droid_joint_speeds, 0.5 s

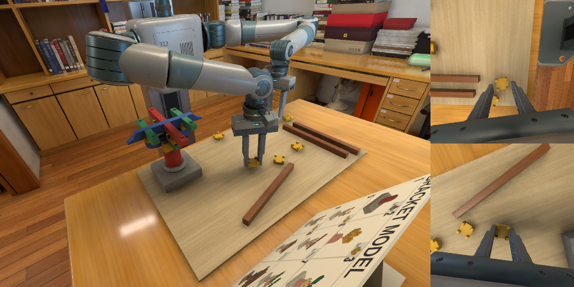R joints 98 15 -110 89 -82 73 -79, 628 -28 782, 0 0 -100, -50 -87 0, 34. L joints 90 57 -96 131 85 -85 -6, 457 270 797, 0 0 -100, -99 -16 0, 46. Torso joints 577. Base. Camera 1012 -413 1223, -70 45 -56, 58 81 -7

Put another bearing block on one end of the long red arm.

[0.29, 0.27, 0.12, 0.19, 0.21, 0.23, -0.44, 0.78, 0.00, 0.00, 0.00, 0.00, 0.00, 0.00, 0.00, 0.64, -0.001, 0.000, 0.000, 0.000]
